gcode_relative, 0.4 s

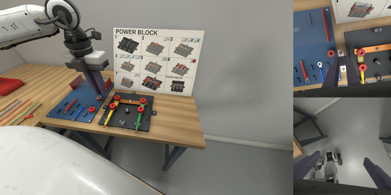R 331 -328 185, 0 0 -100, -36 -93 0, 128. L 344 348 79, 0 -2 -100, 28 -96 1, 18. Base. Camera 143 34 365, 63 30 -71, 43 -90 0

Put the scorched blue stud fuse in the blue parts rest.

T2 G91 G1 X-14.4 Y91.3 Z-5.7 A0.0 B0.0 C0.0 S0.4
